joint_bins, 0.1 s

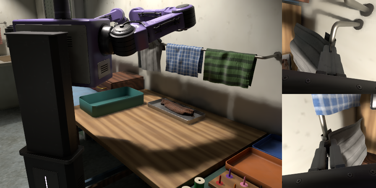R joints 113 47 77 107 -82 -113 40, 593 -251 375, 58 -40 -71, -58 41 -71, 11. L joints 87 1 114 55 -98 -75 -53, 709 -88 374, 58 -41 -71, 58 -41 71, 3. Torso joints 822. Base. Camera -803 -587 536, 90 29 -32, 30 -95 -1

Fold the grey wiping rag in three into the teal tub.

129 128 129 127 132 127 127 22 129 128 129 128 131 124 129 13 128 128 128 128
